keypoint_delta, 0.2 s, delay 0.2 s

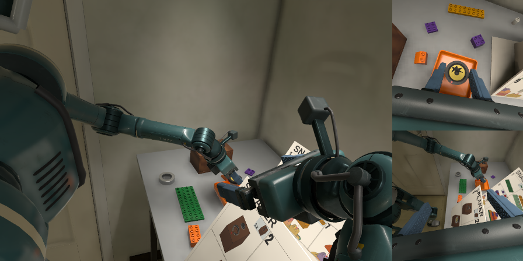R 110 261 350, -30 52 80, 88 -17 44, 110. L 164 585 776, 57 79 24, 39 0 -92, 46. Base. Camera 672, 3 47 88, 100 -6 0

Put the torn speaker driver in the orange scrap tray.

R500500500 L500508500497501509504501491
